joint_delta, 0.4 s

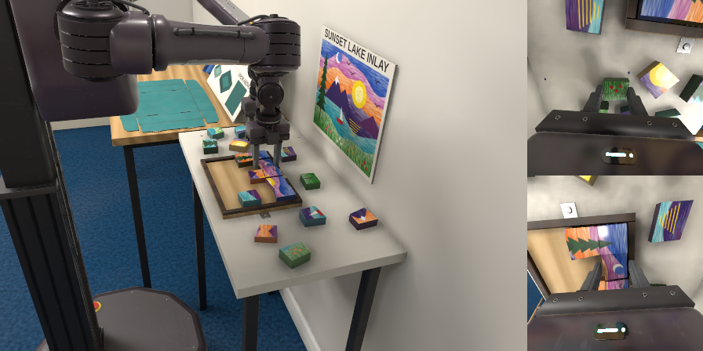R joints 86 1 -112 76 -67 2 75, 464 38 834, 0 0 -100, 100 1 0, 49. L joints 95 36 -126 88 -57 5 53, 506 220 828, 0 0 -100, -100 -1 0, 43. Torso joints 755. Base. Camera 91 -945 1445, 30 79 -53, 94 -33 4

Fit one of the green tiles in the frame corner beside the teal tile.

R514508511515486506508500 L531506495522488513511491 T501 B500500500
